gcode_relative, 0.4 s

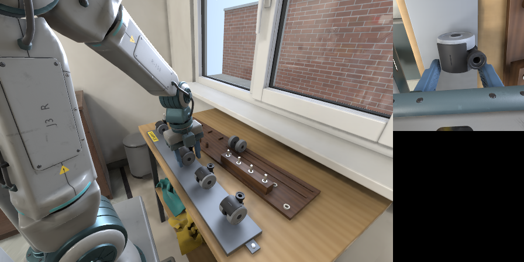R 340 187 46, 14 1 -99, 99 6 14, 58. Camera 161 -264 407, 37 80 -47, 90 -43 -3

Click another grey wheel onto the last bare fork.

G91 G1 X6.1 Y-2.5 Z29.7 A0.0 B0.0 C0.4 S57.7
